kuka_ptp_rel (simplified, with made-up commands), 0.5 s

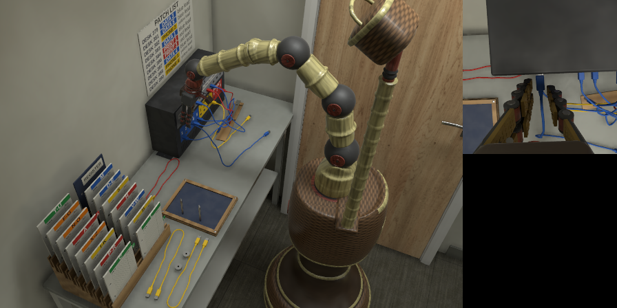R joints 12 12 28 80 0 48 0, 677 -139 1011, 19 -5 -98, -21 -98 0, 24. Torso joints 167. Camera 165 1292 2308, 16 -69 -71, -98 -22 0

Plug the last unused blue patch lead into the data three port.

GRIP(0.0)
